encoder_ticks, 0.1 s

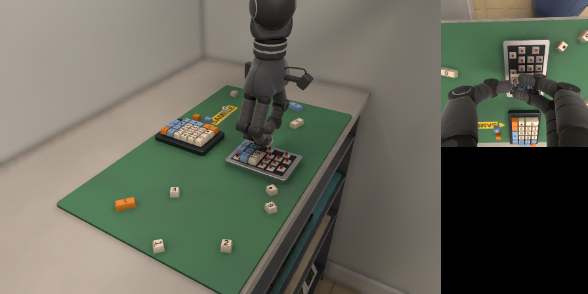R joints 106 32 -116 110 -69 7 52, 715 -142 54, 0 0 -100, -41 91 0, 4, tips 0 -16 159, 15 15 161, -15 7 158. Torso joints 694. Base. Camera 194 257 458, 73 -41 -55, -49 -87 -1
3257,2414,723,3299,1260,2126,2638,4,0,-16,159,15,15,161,-15,7,158,694,0,0,2048

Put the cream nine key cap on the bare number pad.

3251,2405,729,3301,1265,2122,2628,0,0,-11,156,15,8,158,-15,7,158,694,0,0,2048
